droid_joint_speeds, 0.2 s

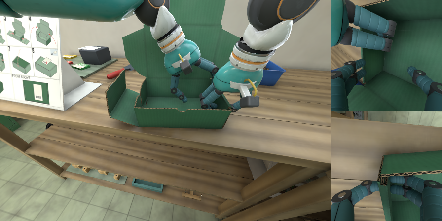R joints 94 50 -101 109 71 -61 -4, 448 -128 29, 21 -2 -98, 0 100 -2, 8, tips 0 -12 129, 12 13 130, -12 13 131. L joints 77 32 -70 82 86 -53 -26, 501 -73 62, 7 -55 -83, -6 83 -55, 84, tips 0 51 145, 12 -50 146, -12 -50 147. Torso joints 477. Base. Head 4 40. Camera 191 7 240, 76 5 -65, 7 -100 0

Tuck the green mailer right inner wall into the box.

[0.01, -0.07, -0.03, -0.04, -0.02, -0.09, 0.03, 0.96, 0.000, 0.000, 0.000, 0.000, 0.000, 0.000, 0.000, 0.000, 0.000, -0.02, -0.02, -0.01, -0.03, -0.01, 0.02, -0.02, 0.46, 0.000, 0.000, 0.000, 0.000, 0.000, 0.000, 0.000, 0.000, 0.000, 0.000, 0.000, 0.000, 0.00, 0.00, 0.00]
